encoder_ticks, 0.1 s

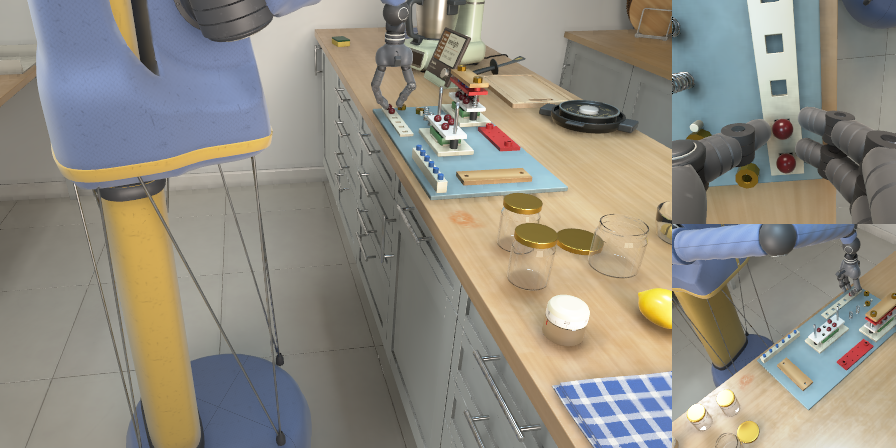R joints 106 -6 -116 89 -62 16 31, 695 248 984, 1 0 -100, -91 42 -1, 22, tips 0 -23 177, 15 21 179, -15 21 178. Torso joints 776. Base. Camera -199 -1279 1518, 37 80 -48, 91 -42 0
3257,1974,725,3062,1340,2229,2399,22,0,-23,177,15,21,179,-15,21,178,776,0,0,2048

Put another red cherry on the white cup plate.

3249,1973,721,3058,1343,2222,2396,22,0,-23,177,15,22,179,-15,22,178,776,0,0,2048
